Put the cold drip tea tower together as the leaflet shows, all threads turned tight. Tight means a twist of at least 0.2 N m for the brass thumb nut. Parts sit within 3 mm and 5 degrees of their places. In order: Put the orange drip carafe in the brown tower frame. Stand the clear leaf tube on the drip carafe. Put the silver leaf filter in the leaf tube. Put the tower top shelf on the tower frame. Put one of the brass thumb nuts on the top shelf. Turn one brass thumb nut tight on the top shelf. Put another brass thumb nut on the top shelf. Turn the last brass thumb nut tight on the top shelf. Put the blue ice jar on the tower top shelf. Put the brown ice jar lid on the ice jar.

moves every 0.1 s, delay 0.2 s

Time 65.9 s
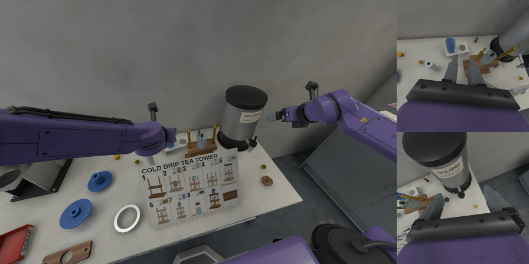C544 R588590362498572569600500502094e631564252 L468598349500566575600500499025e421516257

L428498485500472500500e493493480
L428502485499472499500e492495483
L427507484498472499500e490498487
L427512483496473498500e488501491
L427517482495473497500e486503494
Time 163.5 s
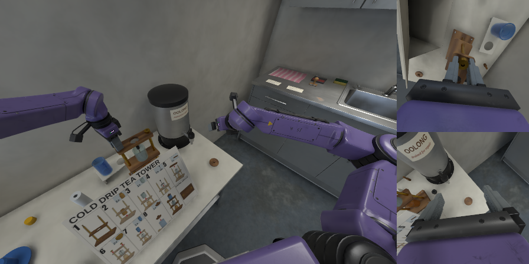C544 R527601363484574565597500525094e614568296 L417610340500600500424500565023e401531262

L501500500499580500500
L500500500500580500500
L500500500500580500500
L500500500500580500500
L500500500500580500500
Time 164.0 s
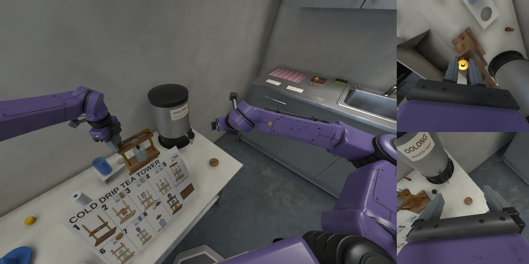C544 R527601363484574565597500525094e614568297 L418610341500600500518500598023e398534262

L500500500500580500500e496504500
L501500500500580500500
L501500500500580500500
L501500500500580500500
L501500500500580500500
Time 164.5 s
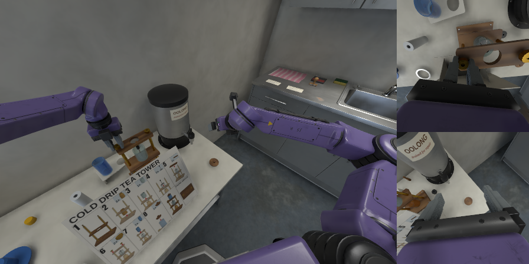C544 R527601363484574565597500525094e614568297 L417611340500600500594500534023e396536262

L501500500500580500500
L501500500500580500500
L501500500500580500500
L501500500500581500500
L501500500500580500500e499502500
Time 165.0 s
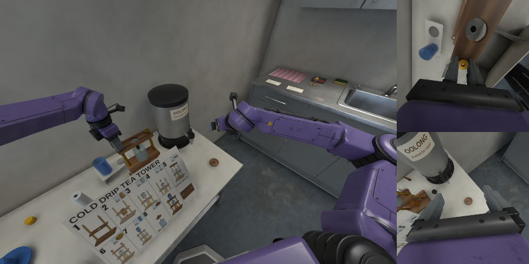C544 R527601363484574565597500525094e614568296 L417611340500600500577500436023e394538262

L501500500500580500500
L501500500500580500500
L501500500500580500500
L501500500500577500500
L501500500500557500500
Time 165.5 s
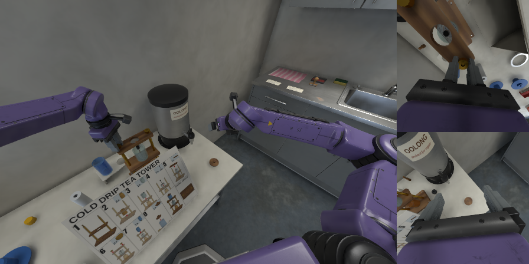C544 R527601363484574565597500525094e614568296 L417611341500600500483500402023e393539262

L501500500500535500500
hold
hold
hold
hold
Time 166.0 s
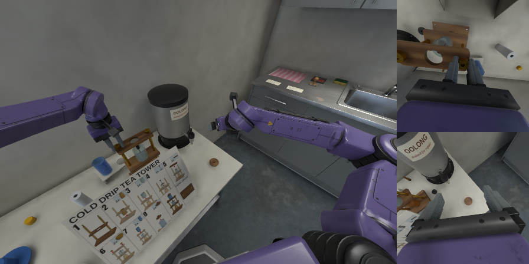C544 R527601363484574565597500525094e614568297 L417611341500600500423500436023e392540262

L501500500500500500512
hold
hold
hold
L500500499500496500500
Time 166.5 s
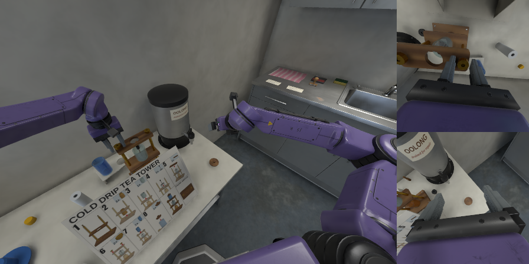C544 R527601363484574565597500525094e613568297 L417611341500600500422500437035e392540262

L500500499500476500500
L500500500500454500500
L500500500500435500500e502496499
L500499500500426500500
L500499500500422500500
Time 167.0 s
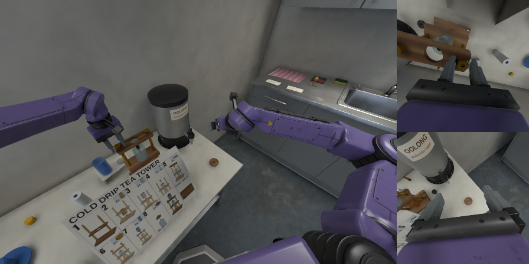C544 R527601363484574565597500525094e613568297 L418611341500600500441500419035e392540262

L500500500500420500500
L500500500501420500500
L500500500501420500500
L500500500500420500500e504494499
L500500500500420500500
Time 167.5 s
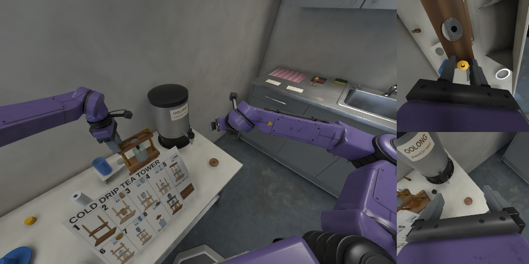C544 R527601363484574565597500525094e613568297 L418611341500600500537500407035e393539262

L500500500500420500500
L500499500500420500500
L500499499500420500500
L500500499500420500500
L500500500500420500500
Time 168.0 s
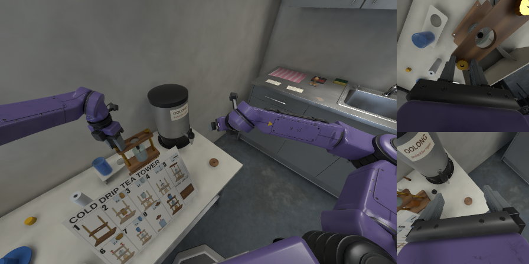C544 R527601363484574565597500525094e613568296 L418611341500600500599500486035e395537262

L500500500500420500500e506494500
L500500500500420500500
L500500500500420500500
L500499500500420500500
L500500500500420500500
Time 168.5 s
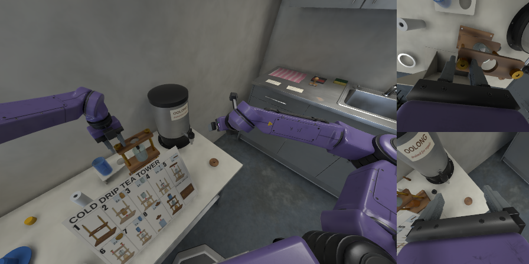C544 R527601363484574565597500525094e613568296 L418611341500600500562500578035e396535262

L500500500500420500500e509492500
L500500500500420500500
L500500499500420500500
L500500500500420500500
L500500500500420500500
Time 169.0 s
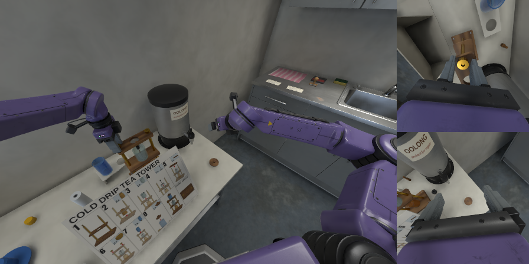C544 R527601363484574565597500525094e613568296 L418611341500600500463500593035e399533262

L500500500500423500500
L500499500500443499500
L500500500500466500500
hold
L500500500500495500465
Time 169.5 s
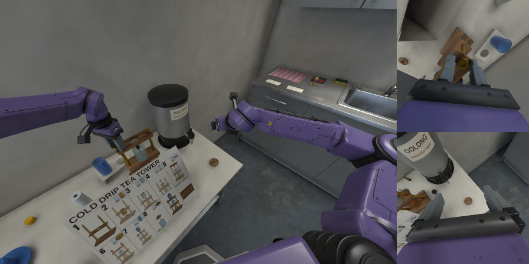C544 R527601363484574565597500525094e613568297 L418611341500600500403500524035e402530262

hold
hold
hold
hold
hold
hold
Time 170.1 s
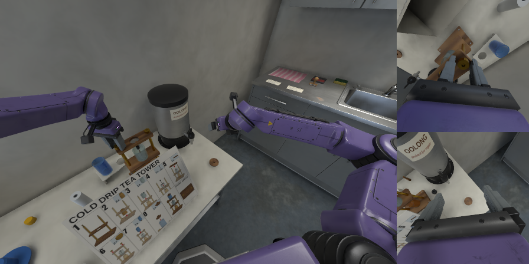C544 R527601363484574565597500525094e613568297 L418611341500600500401500517035e402530262

hold
L501500499500503500500
L501500499500522500500
L501500499500543500500e496503500
L501500499500561500500
L501500499500570500500
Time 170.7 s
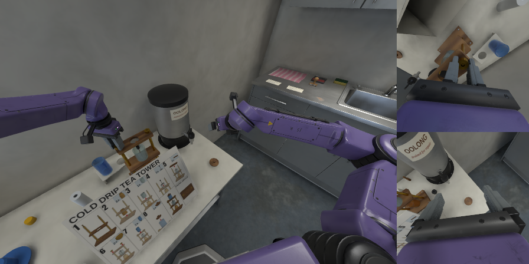C544 R527601363484574565597500525094e614568296 L417611341500600500402500521023e402530262

L501500499500573500500
L500500499500574500500
L500500499500574500500
L500500500500575500500
L500500500500575500500
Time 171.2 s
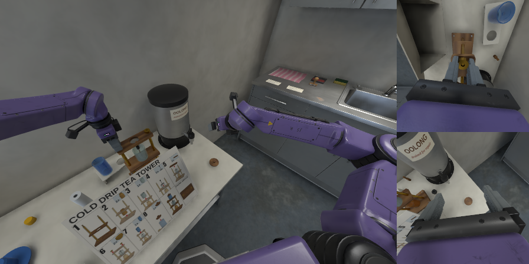C544 R527601363484574565597500525094e614568296 L418611340500600500452500588023e400532262

L500500500500575500500
L500500500500575500500e497503501
L500500500500575500500
L500500500500575500500
L500500500500575500500
